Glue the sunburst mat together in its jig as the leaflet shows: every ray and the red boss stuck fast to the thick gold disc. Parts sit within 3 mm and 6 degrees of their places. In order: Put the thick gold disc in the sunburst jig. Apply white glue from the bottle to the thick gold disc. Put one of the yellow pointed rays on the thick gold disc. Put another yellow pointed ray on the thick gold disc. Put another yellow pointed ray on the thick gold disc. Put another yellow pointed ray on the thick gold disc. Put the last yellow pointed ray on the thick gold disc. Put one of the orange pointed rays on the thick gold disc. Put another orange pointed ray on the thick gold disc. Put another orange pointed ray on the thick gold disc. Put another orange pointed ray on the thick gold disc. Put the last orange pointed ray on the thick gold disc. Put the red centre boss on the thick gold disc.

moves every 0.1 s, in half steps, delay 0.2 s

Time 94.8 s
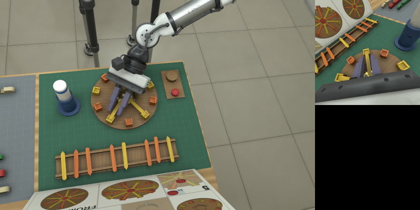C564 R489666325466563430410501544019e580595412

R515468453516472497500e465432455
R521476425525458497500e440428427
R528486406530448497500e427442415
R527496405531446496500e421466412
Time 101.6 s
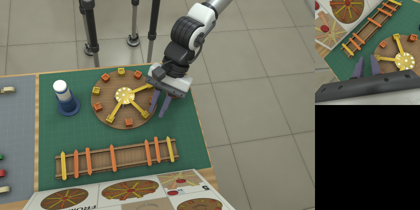C564 R521657315485580441404502528019e583592419

R531516440492452502500
R517518467496472500500
R507516488
R502510499
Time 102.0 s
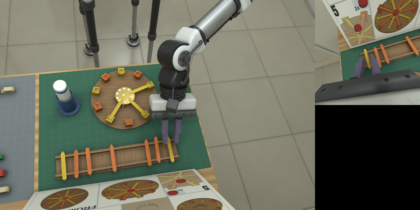C564 R529660299510575435401501485019e578599408

R501506502500500500500
hold
R500502500
hold
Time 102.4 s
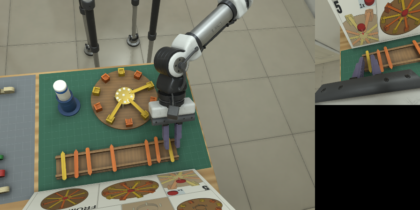C564 R529662299512575435402501483019e578600407

hold
R501520493
R502536486
R501532488
R500518496
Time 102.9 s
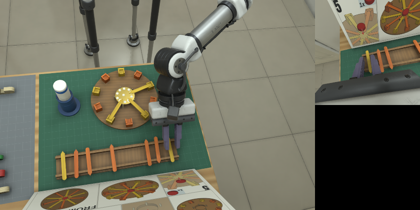C564 R529665298512575435402501483019e578603406

hold
R500502500
hold
R500500500500500500489
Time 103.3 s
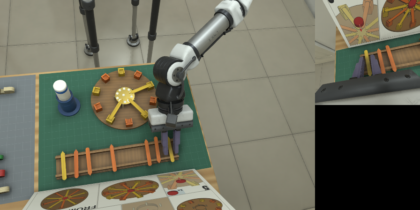C564 R529668297512575435402501483019e577605405

hold
hold
hold
hold
hold
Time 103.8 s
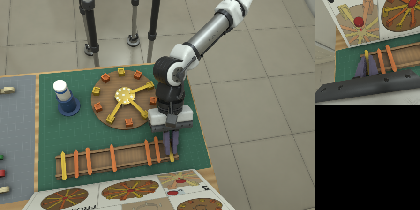C564 R529668297512575435402501483009e577605405

R500500500500500500497
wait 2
R500484500
R497470504500502500500
R483466515500518500500
R463472529500540500500e517466534
R442478546500562500500e520458546
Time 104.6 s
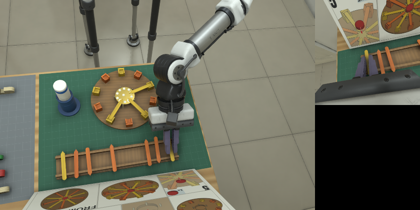C564 R529664297511575435401501485009e578602407

R427484560500576500500
R426490563500578500500
R430494561501574502500e502452523
R432496558501572502500e503478514
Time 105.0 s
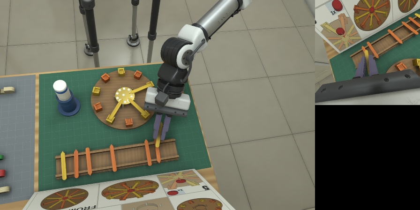C564 R516660308480575437405501531009e582593416

R434496557500572500500e510540511
R433500559501574502500e511576504
R429502564501580502500e503584488
R426502567500584500500e490574469
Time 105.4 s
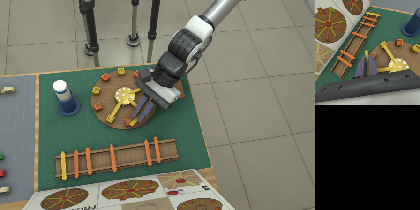C564 R502659321451575456434501575009e583597419

R425506570500584500500
R431510565503578501500
R447514550503560501500
R467516532501540502500
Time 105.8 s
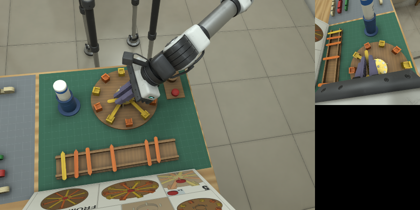C564 R486660335435575492488501599009e580610410

R485516514500520500500
R495512504
R498508501
R500504500
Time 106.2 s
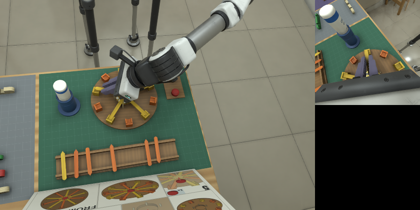C564 R480663341435575509514500599009e577613406

hold
hold
R500508500
R498516501
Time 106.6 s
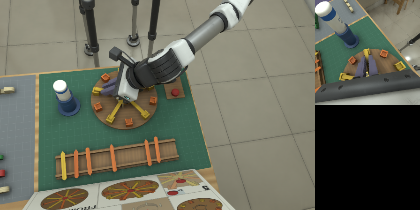C564 R480664341435575509513500599009e577613406

R497516499
R497510499500500500510
R500504500
R500504500
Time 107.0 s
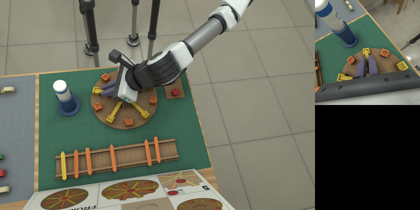C564 R480666341435575509513500599009e577615405

hold
hold
hold
R500484500
R501470497502496499500
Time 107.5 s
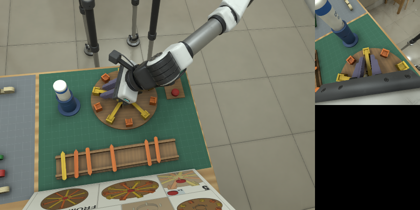C564 R480667341435575509513500599019e577615405

R503466474503480492500
R505472446503460483500
R503480420506438477500
R500486404510422475500
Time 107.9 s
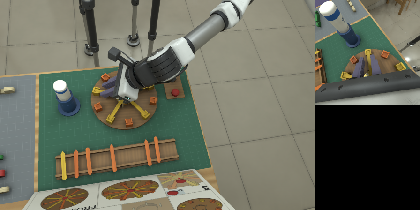C564 R480661337437578503503498600019e576606403

R493490399512416479500
R486494402512414483500
R477496407510414488500
R470498410507414492500
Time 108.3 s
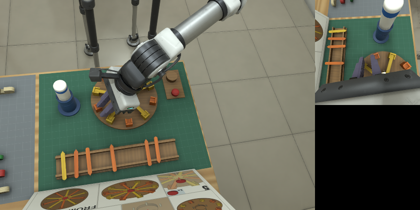C564 R479658317457588479448495585019e565585391

R459500416502412495500e404466431
R452500421497412495500e400488433
R444506427491414495500e388492435
R440508436487420495500
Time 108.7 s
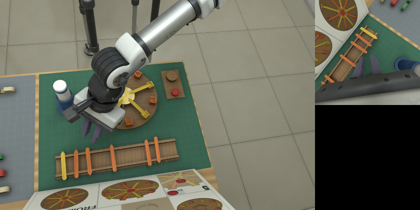C564 R472658298481591463407496537019e545577377

R446512453487436495500
R461516470490456494500
R481518485494476496500
R494514496
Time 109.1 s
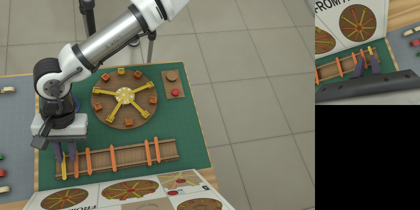C564 R460659286506587452401499486019e523577366

R500508500
R500504500
hold
hold
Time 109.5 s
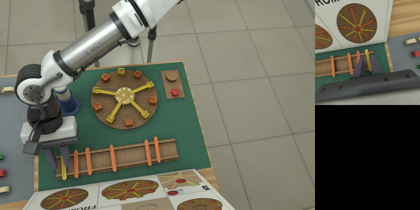C564 R458661285510586451402500479019e521579365

hold
R501520497
R501538493
R501534493
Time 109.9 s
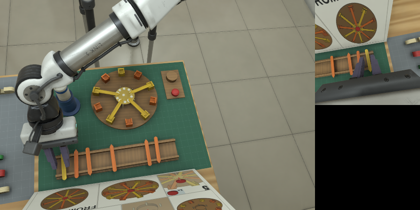C564 R459663285510586450402500479019e520580365

R501518497
hold
hold
hold
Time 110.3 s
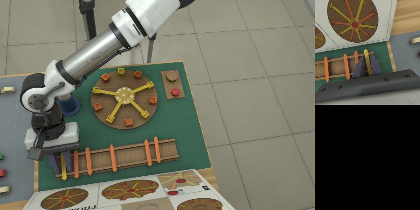C564 R459668284510586450402500479019e520583364

R500500500500500500489
hold
hold
hold
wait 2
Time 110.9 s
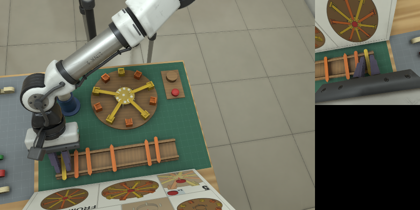C564 R459668284510586450402500479010e520583364

R500500500500500500497
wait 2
R500484500
R503470501500504500500
R515468513500522500500
R532474524500546500500
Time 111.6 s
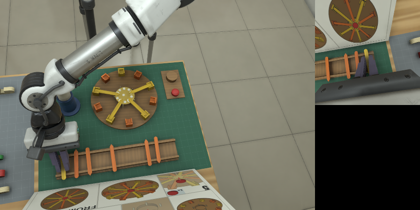C564 R459665284510586450402500480009e521581365

R545480538500570500500
R551486549500584500500e614484560
R548490552500586500500
R541492551500582500500
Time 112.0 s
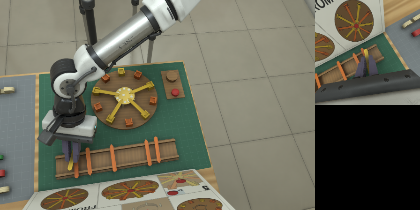C564 R468660292487586451404501526009e540576374

R538494550501580502500e592558551
R537496553501580502500e584576548
R538498559500582500500e568580544
R536498565500588500500e547576533
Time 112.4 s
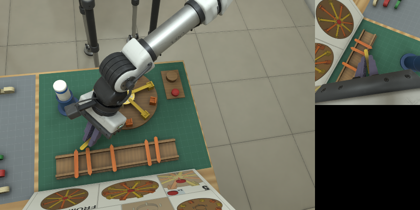C564 R476659303463587467435501576009e560585386

R534498570503594501500
R532500574503594501500
R531502576502594499500
R528502580502594499500
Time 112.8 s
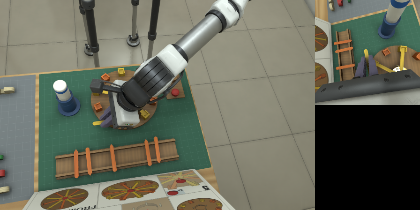C564 R484659317451587498496500600009e568599391

R526502581503594501500
R522504583503594501500
R519506584502594499500
R515508586502594499500
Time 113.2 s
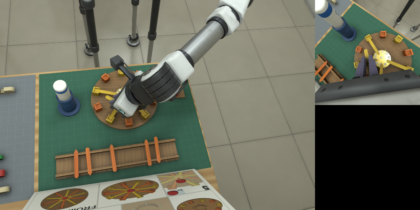C564 R490659335461587530560500580009e567603391

R512512579502588499500
R507516565502574499500e486496485
R505516547501552497500
R502514523501526497500
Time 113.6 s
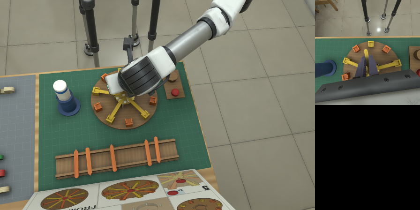C564 R492662351486587548596500529009e565604388

R501512506
R500508500
R500504500
hold
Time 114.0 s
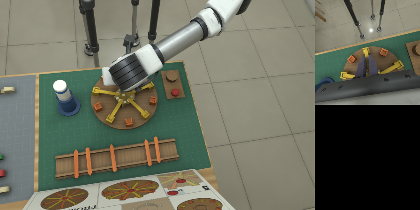C564 R493664354492587549598499518009e564604387

hold
R498508501
R499516503
R501516502
R501510502500500500510
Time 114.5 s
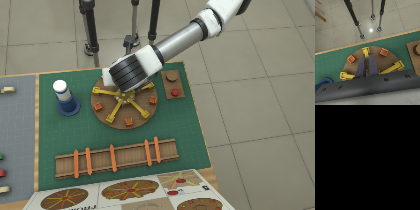C564 R492665354492587549598499518009e564605387

hold
hold
hold
hold
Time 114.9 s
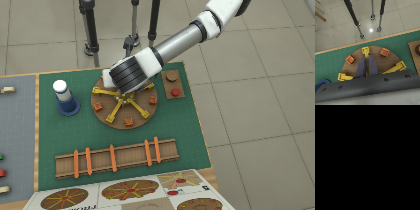C564 R492667354492587549598499518010e564606387

hold
hold
hold
R500484500
R499470498498496501500
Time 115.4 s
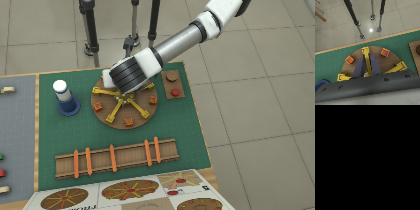C564 R492667354492587549598499518019e564606387

R497468486490478503500
R496476469481454503500
R493482454474432502500
R491486444471416501500
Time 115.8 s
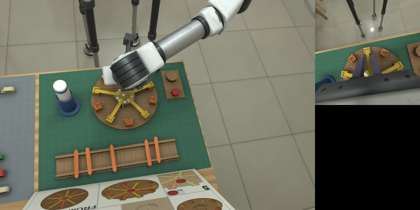C564 R492662352486589543596501529019e567603391

R490490438475408499500
R491492436482406500500
R493494435486408503500
R493496435488408503500
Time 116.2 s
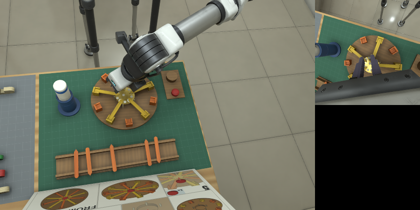C564 R490659340470595511561510579019e573599399

R493496435493408508500
R494498434496408511500
R497498435496408515500
R499498434494410519500
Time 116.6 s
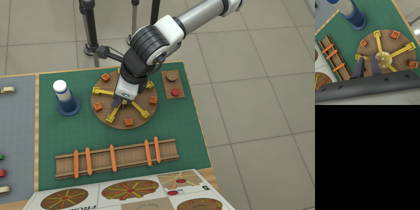C564 R489658326468593482497518598019e573594399

R502498435492412524500
R502500435488412526500
R502502437482410527500e488524479
R503502438477410527500e485544474
